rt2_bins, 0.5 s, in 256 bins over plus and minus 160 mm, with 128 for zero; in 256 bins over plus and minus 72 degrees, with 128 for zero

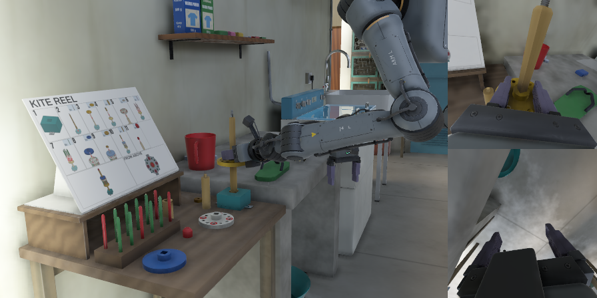R 389 52 704, 0 0 -100, 0 -100 0, 94. L 292 517 867, 93 26 -25, 27 -96 0, 46. Base. Camera -897 925 1147, 93 -30 -21, -31 -95 -3

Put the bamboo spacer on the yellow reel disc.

0 128 128 128 128 128 128 0 96 138 138 128 129 133 131 128 128 128
